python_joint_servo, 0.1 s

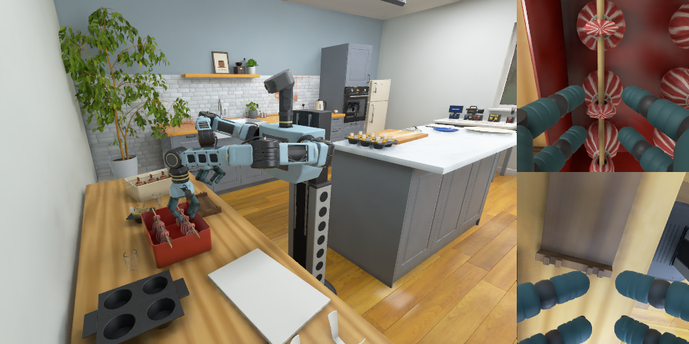R joints 114 44 -106 121 -74 81 61, 387 -120 126, -1 3 -100, -98 -21 0, 15, tips 19 -16 109, 19 16 109, -19 16 109, -19 -16 109. L joints 100 9 -103 61 -76 85 49, 562 37 101, 0 0 -100, 100 -3 0, 27, tips 19 22 131, 19 -21 131, -19 -21 132, -19 21 131. Torso joints 630. Base. Camera 773 888 540, -51 -80 -32, -84 54 -2
right.servo_j([1.994, 0.770, -1.853, 2.106, -1.290, 1.412, 1.057])
right.gripper.move(0.015)
right.move_thumb(0.019, -0.016, 0.109)
right.move_index(0.019, 0.016, 0.109)
right.move_middle(-0.019, 0.016, 0.109)
right.move_ring(-0.019, -0.016, 0.109)
left.servo_j([1.751, 0.164, -1.799, 1.068, -1.322, 1.478, 0.847])
left.gripper.move(0.027)
left.move_thumb(0.019, 0.022, 0.131)
left.move_index(0.019, -0.021, 0.131)
left.move_middle(-0.019, -0.021, 0.132)
left.move_ring(-0.019, 0.021, 0.131)
torso.move(0.630)
base.move(0.000, 0.000, 0.000)

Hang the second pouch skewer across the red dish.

right.move_index(0.019, 0.016, 0.108)
right.move_ring(-0.019, -0.016, 0.108)
left.servo_j([1.815, 0.182, -1.766, 1.029, -1.290, 1.563, 0.797])
left.gripper.move(0.080)
left.move_thumb(0.019, 0.050, 0.131)
left.move_index(0.019, -0.050, 0.131)
left.move_middle(-0.019, -0.050, 0.131)
left.move_ring(-0.019, 0.050, 0.131)
